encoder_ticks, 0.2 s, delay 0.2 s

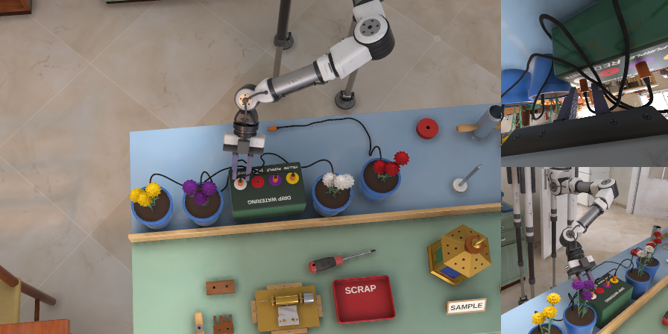R joints -19 100 113 94 137 62 -99, 903 -211 128, 77 2 -64, -3 100 -1, 26. Torso joints 678. Camera 1477 -123 1702, -36 -4 -93, -14 99 1
1827,3188,3333,3118,3603,2753,927,26,678

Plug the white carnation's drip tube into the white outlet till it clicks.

1777,3170,3236,3154,3459,2816,827,26,678
